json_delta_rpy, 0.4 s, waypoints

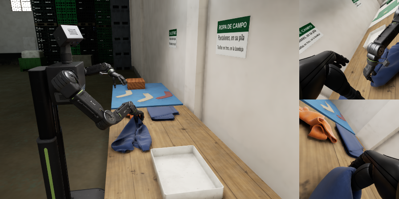R 495 163 863, 15 15 -98, 68 70 21, 4, tips 14 26 105, 18 43 106, 2 41 107, -11 39 103, -23 40 91. L 359 277 1121, 24 -25 -94, -67 66 -34, 81, tips 13 10 103, 18 -89 104, 3 -90 105, -11 -90 102, -24 -88 86. Base. Camera 363 -1360 1470, 14 95 -28, 99 -15 -1

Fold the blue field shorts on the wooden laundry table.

{"right": {"position": {"x": 0.0, "y": 0.1, "z": 0.3}, "rotation": {"roll": 0.0, "pitch": 0.0, "yaw": -0.1}, "grip": 0.82, "thumb": {"thumb_x": -1.0, "thumb_y": -28.6, "thumb_z": -0.5}, "index": {"index_x": 0.3, "index_y": 38.7, "index_z": -0.5}, "middle": {"middle_x": 1.0, "middle_y": 39.1, "middle_z": -0.4}, "ring": {"ring_x": -1.4, "ring_y": 40.5, "ring_z": 0.0}, "little": {"little_x": -0.8, "little_y": 38.6, "little_z": -0.9}}, "left": {"position": {"x": 0.0, "y": 0.2, "z": 0.0}, "rotation": {"roll": 0.1, "pitch": 0.0, "yaw": 0.0}}}
